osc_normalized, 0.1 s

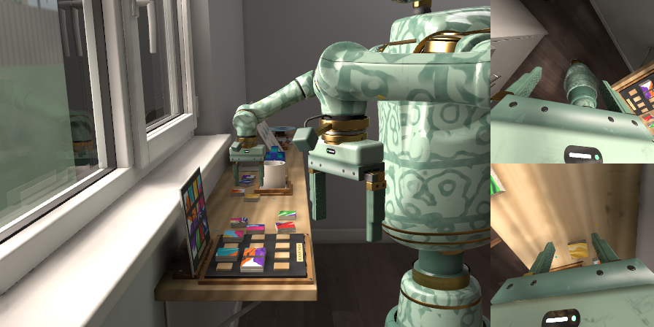R 479 -495 77, 0 0 -100, 99 -10 0, 70. L 259 436 240, 0 0 -100, 57 -82 0, 110. Base. Camera 329 1181 480, 9 -98 -20, -100 -9 -4

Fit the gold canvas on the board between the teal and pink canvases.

[-0.003, -0.097, -0.030, 0.000, 0.000, 0.000, -0.28, 0.000, 0.000, 0.000, 0.000, 0.000, 0.000, -1.00, 0.000, 0.000, 0.000]
